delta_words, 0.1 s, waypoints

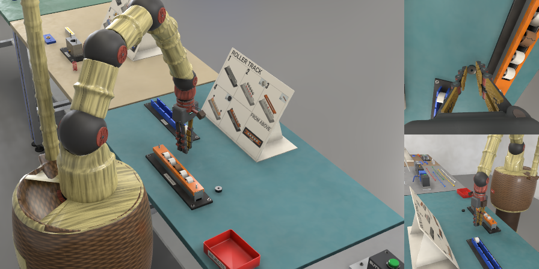R -58 1319 1955, 0 100 -1, -66 -1 -75, 23. Camera 1372, 0 55 84, 100 0 0

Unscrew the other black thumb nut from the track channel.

R down 13 cw 4 close 8
